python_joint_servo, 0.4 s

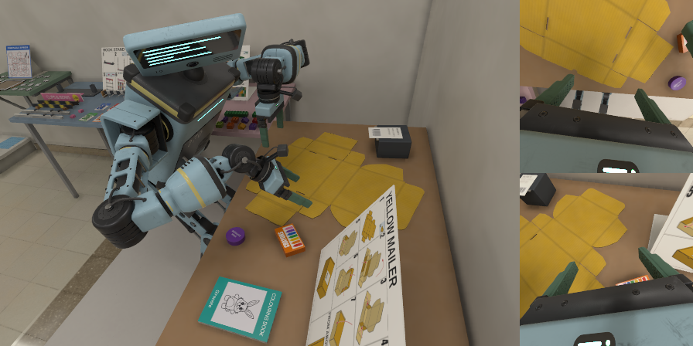R joints 113 61 -74 120 67 -57 27, 582 -205 140, 62 39 -68, 58 -82 6, 110. L joints 138 8 -81 96 105 -100 90, 431 -31 197, 0 0 -100, 0 -100 0, 110. Torso joints 305. Base. Camera 814 -809 720, -40 68 -62, 90 42 -12
right.servo_j([1.978, 1.059, -1.284, 2.089, 1.162, -0.993, 0.466])
right.gripper.move(0.110)
left.servo_j([2.407, 0.143, -1.407, 1.674, 1.841, -1.739, 1.574])
left.gripper.move(0.110)
torso.move(0.305)
base.move(0.000, 0.000, 0.000)

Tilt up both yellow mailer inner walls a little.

right.servo_j([2.118, 1.003, -1.387, 2.074, 1.401, -1.272, 0.830])
